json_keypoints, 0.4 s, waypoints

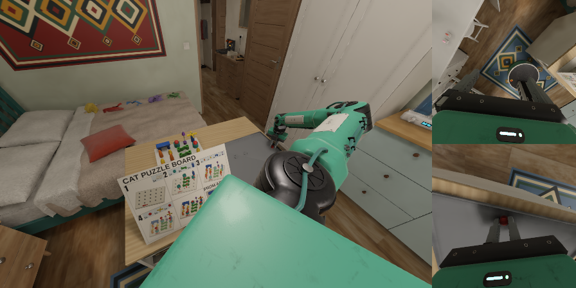R 187 -867 22, 1 0 -100, -99 10 -1, 19. L 519 459 447, 0 0 -100, 0 -100 0, 110. Base. Head -55 43. Camera 100 -69 694, 42 -60 -68, -82 -57 0
{"right": {"points": [185.7, -866.3, 142.0, 206.0, -868.7, 22.1, 167.4, -864.9, 21.8]}, "left": {"points": [519.0, 459.5, 567.3, 518.7, 394.4, 447.3, 518.7, 524.4, 447.3]}, "base": [0.0, 0.0, 0.000], "head": [-0.961, 0.751]}

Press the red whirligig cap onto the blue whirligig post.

{"right": {"points": [196.0, -860.7, 164.0, 206.5, -861.9, 44.1, 186.6, -860.0, 44.0]}, "left": {"points": [518.8, 459.3, 567.4, 518.6, 394.2, 447.5, 518.6, 524.2, 447.3]}, "base": [0.0, 0.1, 0.001]}
